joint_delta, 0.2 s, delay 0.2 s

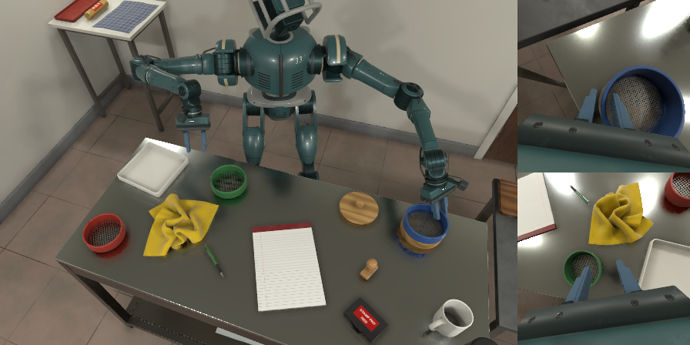R joints 121 77 -104 127 -95 81 50, 429 -311 202, 46 0 -89, 0 -100 0, 45. L joints 78 53 -76 56 -115 65 37, 634 527 61, 41 26 -87, 51 -86 -1, 26. Torso joints 295. Base. Camera 1321 -44 1162, -63 -4 -78, 0 100 -5

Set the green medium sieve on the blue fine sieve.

R464517489443452446450489 L537510509534502549493508 B500500500
